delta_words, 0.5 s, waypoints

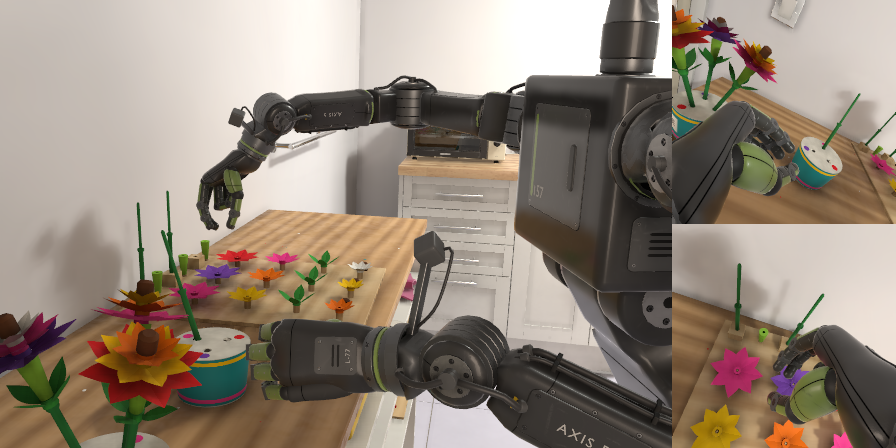R -208 272 1137, 2 95 -30, -92 14 37, 23, tips 15 28 124, 24 66 125, 6 66 125, -10 40 66, -21 39 59. L -52 289 643, -36 40 84, 93 16 32, 11, tips 15 -34 124, 21 -60 125, 4 -60 125, -12 -60 122, -28 -62 109. Base. Camera 419, 0 23 97, 100 -1 0

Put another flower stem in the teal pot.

R left 87 down 21 away 85 tipaway 1 ccw 3 tipleft 7i500500500m500500500r500500500l500500499 L right 0 close 1t500500500i500500500m500500500l500500500 B500500500
